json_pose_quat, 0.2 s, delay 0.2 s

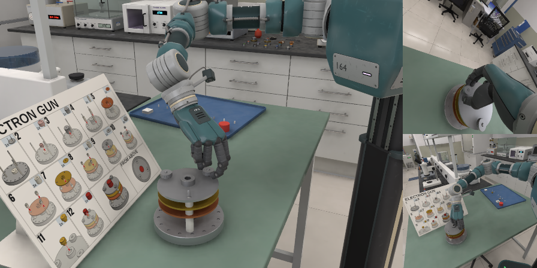R 476 -2 122, 0 0 -100, -30 95 0, 30, tips 15 24 125, 23 69 125, 7 69 125, -10 40 66, -21 40 59. Base. Camera 805 635 523, -40 -82 -41, -90 44 -1
{"arm": {"position": [0.476, -0.002, 0.122], "rotation": [0.001, -0.151, 0.988, 0.002], "gripper": 0.030, "thumb": [0.015, 0.024, 0.125], "index": [0.023, 0.069, 0.125], "middle": [0.007, 0.069, 0.125], "ring": [-0.010, 0.040, 0.066], "little": [-0.021, 0.040, 0.059]}, "base": [0.000, 0.000, 0.000]}

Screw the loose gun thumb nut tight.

{"arm": {"position": [0.476, 0.000, 0.121], "rotation": [-0.001, -0.413, 0.911, 0.005], "thumb": [0.015, 0.024, 0.124], "middle": [0.007, 0.070, 0.125], "ring": [-0.010, 0.041, 0.066]}}
